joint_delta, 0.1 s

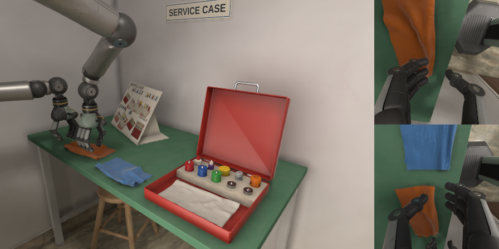R joints 69 11 -113 85 -61 -17 -20, 424 -30 78, -2 -1 -100, -100 -6 2, 34, tips 0 -27 145, 23 25 147, 0 25 146, -23 25 147. L joints -7 1 -12 103 -10 -95 25, 410 151 80, 1 0 -100, -100 -4 -1, 34, tips 0 27 145, 23 -25 147, 0 -25 146, -23 -25 146. Torso joints 924. Base. Camera -128 -856 481, 80 51 -31, 55 -84 2

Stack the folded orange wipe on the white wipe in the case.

R500503500502502500498501t500500500i500500500m500500500r500500500 L501502496500501499504501t500500500i500500500m500499500r500499500 B501521506
